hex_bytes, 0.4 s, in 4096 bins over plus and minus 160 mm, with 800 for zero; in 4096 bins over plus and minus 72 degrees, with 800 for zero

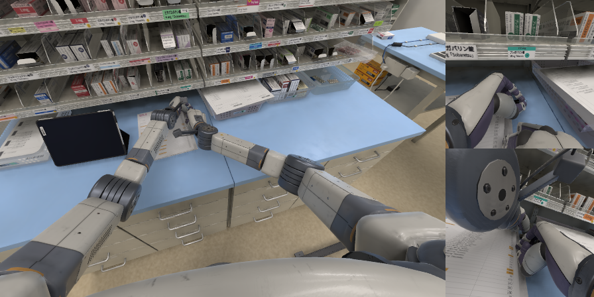R -162 557 591, -45 77 44, -7 -53 85, 0, tips 21 44 80, 16 57 127, 6 43 75, -10 41 66, -22 39 60. L -155 546 681, 52 70 49, 44 27 -86, 0, tips 17 -39 123, 17 -52 124, 7 -44 67, -10 -42 59, -22 -40 54. Camera 1365, 0 78 62, 100 0 0

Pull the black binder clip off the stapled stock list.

87F8C9742800800800FFF8008008008077E27E980080080080080080080080080080E7BF84F7527FA760FFF80784A8067FE7B38068008007F38018017F27FE7F17F0
